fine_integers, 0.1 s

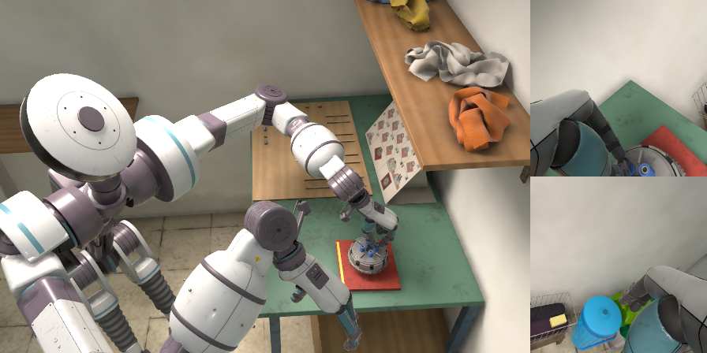R 687 100 458, 0 1 -100, 100 0 0, 119, tips 21 -14 152, 30 130 154, 6 130 155. L 560 582 129, 0 -1 -100, -84 -54 0, 0, tips 21 -43 153, 24 -72 155, 9 -55 88. Base. Camera 959 -336 1351, -50 52 -69, 75 66 -4
68664,10016,45828,-22168,-22210,-55,11900,2132,-1357,15192,2993,12958,15361,575,13027,15451,55993,58180,12940,27531,-15061,103,15,2146,-4305,15266,2414,-7184,15462,881,-5535,8810,0,0,0

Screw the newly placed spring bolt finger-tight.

68659,10006,45795,-22167,-22210,-55,11900,2124,-1353,15192,2996,12954,15362,572,13022,15453,55987,58169,12937,27528,-15064,101,0,2046,-5505,14966,2614,-5884,15162,882,-5536,8823,8,-5,0
